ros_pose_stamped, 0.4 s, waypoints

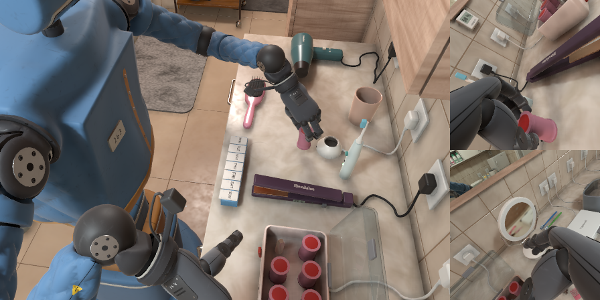R 458 -341 1155, 60 55 -58, 51 -82 -24, 96, tips 17 -13 122, 29 106 124, 6 107 125, -18 107 121. L 566 159 941, 32 11 -94, -62 77 -12, 31, tips 17 -23 123, 26 -70 124, 6 -71 124, -13 -41 58. Camera 448 -538 1680, -9 63 -77, 99 14 0
right_pose: {position: {x: 0.4575, y: -0.3407, z: 1.1545}, orientation: {x: -0.868, y: -0.192, z: -0.398, w: 0.227}}
right_gripper: {position: 0.0960}
right_thumb: {thumb_x: 0.0168, thumb_y: -0.0127, thumb_z: 0.1219}
right_index: {index_x: 0.0291, index_y: 0.1059, index_z: 0.1235}
right_middle: {middle_x: 0.0056, middle_y: 0.1070, middle_z: 0.1246}
right_ring: {ring_x: -0.0180, ring_y: 0.1068, ring_z: 0.1211}
left_pose: {position: {x: 0.5663, y: 0.1588, z: 0.9405}, orientation: {x: -0.337, y: 0.926, z: 0.000, w: 0.171}}
left_gripper: {position: 0.0313}
left_thumb: {thumb_x: 0.0170, thumb_y: -0.0226, thumb_z: 0.1235}
left_index: {index_x: 0.0256, index_y: -0.0701, index_z: 0.1243}
left_middle: {middle_x: 0.0056, middle_y: -0.0706, middle_z: 0.1243}
left_ring: {ring_x: -0.0134, ring_y: -0.0413, ring_z: 0.0575}

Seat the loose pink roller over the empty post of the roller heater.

right_pose: {position: {x: 0.4574, y: -0.3409, z: 1.1545}, orientation: {x: -0.868, y: -0.193, z: -0.398, w: 0.227}}
left_pose: {position: {x: 0.5611, y: 0.1247, z: 1.0213}, orientation: {x: -0.337, y: 0.926, z: 0.000, w: 0.171}}
left_gripper: {position: 0.0166}
left_thumb: {thumb_x: 0.0180, thumb_y: -0.0355, thumb_z: 0.1205}
left_index: {index_x: 0.0257, index_y: -0.0651, index_z: 0.1234}
left_middle: {middle_x: 0.0056, middle_y: -0.0635, middle_z: 0.1223}
left_ring: {ring_x: -0.0133, ring_y: -0.0417, ring_z: 0.0572}
